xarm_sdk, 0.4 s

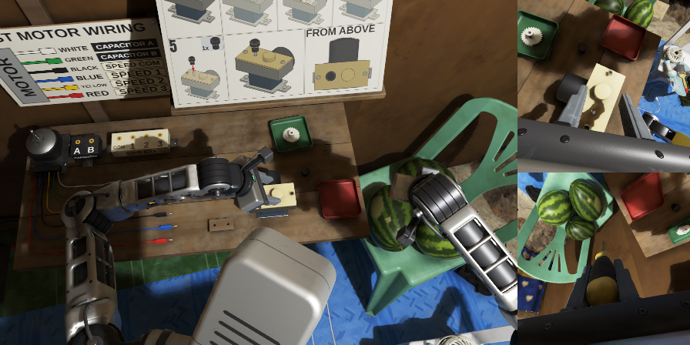R 476 -279 1027, 47 -6 -88, 5 100 -4, 29. L 464 7 899, 28 -50 -82, -87 -49 0, 46. Base. Camera 77 -43 1860, 40 8 -91, 20 -98 0
right.set_servo_cartesian([476.2, -279.5, 1027.4, -177.5, 27.9, 178.2])
right.set_gripper_position(223)
left.set_servo_cartesian([464.3, 6.8, 899.3, -179.8, -35.1, -60.6])
left.set_gripper_position(352)
base.move(0.0, 0.0, 0.0)

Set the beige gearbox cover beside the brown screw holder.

right.set_servo_cartesian([476.2, -279.3, 1027.7, -177.5, 27.9, 178.2])
right.set_gripper_position(145)
left.set_servo_cartesian([471.9, -6.0, 872.4, -179.8, -35.1, -61.2])
base.move(-0.1, 0.0, 0.0)
